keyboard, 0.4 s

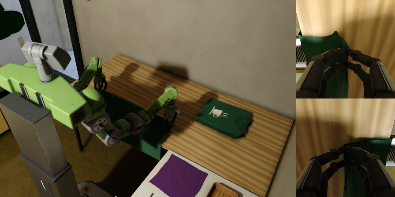R 147 1224 1244, 3 100 5, -57 6 -82, 0, tips 18 -9 145, 18 6 143, -18 8 144, -18 -8 144. L -362 1224 1593, 3 100 5, 57 -6 82, 0, tips 18 9 144, 18 -7 143, -18 -8 144, -18 9 144. Base. Camera 1305, 0 64 77, 100 0 0

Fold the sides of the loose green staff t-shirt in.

R> d1 f1 w1 L> d1 f1 w1 B 58 0 0.0
